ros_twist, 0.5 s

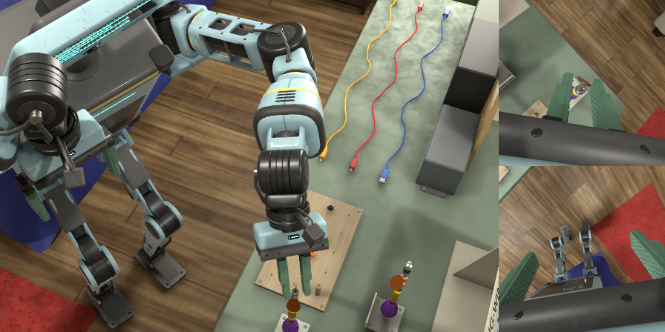R 439 -164 407, 0 0 -100, 0 -100 0, 110. L 709 38 216, 50 -29 -81, -49 -87 1, 23. Base. Camera 982 -297 1142, -45 38 -81, 66 75 -1

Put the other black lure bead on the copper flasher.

right_twist: {linear: {x: 0.000, y: 0.000, z: 0.000}, angular: {x: 0.00, y: 0.00, z: 0.00}}
right_gripper: {position: 0.110}
left_twist: {linear: {x: -0.060, y: 0.061, z: -0.006}, angular: {x: 0.01, y: 0.01, z: 0.06}}
left_gripper: {position: 0.023}
cmd_vel: {linear: {x: 0.000, y: 0.000}, angular: {z: 0.000}}
